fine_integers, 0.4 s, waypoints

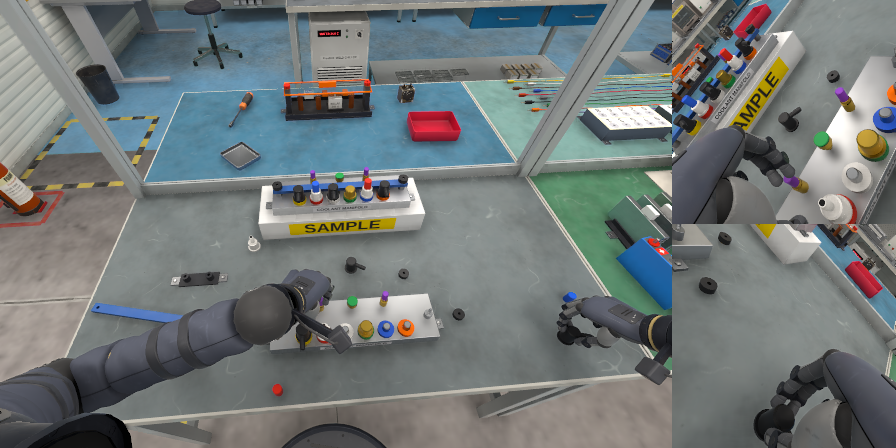R 414 -443 57, 0 0 -100, 86 52 0, 17, tips 15 32 124, 23 64 125, 5 63 125, -10 40 59, -21 40 53. L 368 82 115, 0 0 -100, -96 27 0, 36, tips 15 -21 124, 24 -72 125, 6 -72 125, -10 -41 65, -22 -40 59. Base. Camera 125 10 694, 62 8 -78, 14 -99 0
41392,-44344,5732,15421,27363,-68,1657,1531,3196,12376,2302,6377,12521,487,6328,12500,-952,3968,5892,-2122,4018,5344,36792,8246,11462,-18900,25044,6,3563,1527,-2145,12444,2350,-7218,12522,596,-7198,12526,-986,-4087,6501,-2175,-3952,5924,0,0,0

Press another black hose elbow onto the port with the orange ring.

41057,-40817,6211,17695,26007,13,141,1832,6496,10876,2086,4592,11837,507,4639,11714,-1049,4137,5607,-2127,4144,5125,40224,11769,11727,-20412,23845,21,3563,1546,-2161,12444,2402,-7215,12519,593,-7204,12522,-986,-3987,6589,-2154,-3953,5928,0,0,1
